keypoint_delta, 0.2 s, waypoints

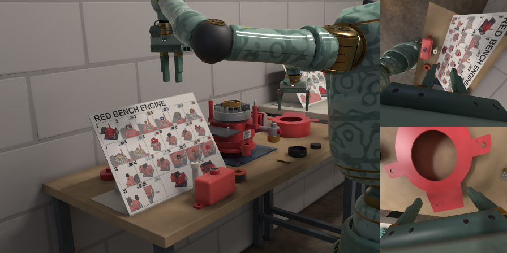R 450 405 1910, 1 100 1, -94 0 35, 110. L -57 152 1198, 0 100 1, -80 0 60, 34. Base. Camera 1263, -1 24 97, 100 5 0

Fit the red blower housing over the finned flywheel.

R501523500502500499492498498 L500500500 B500500500
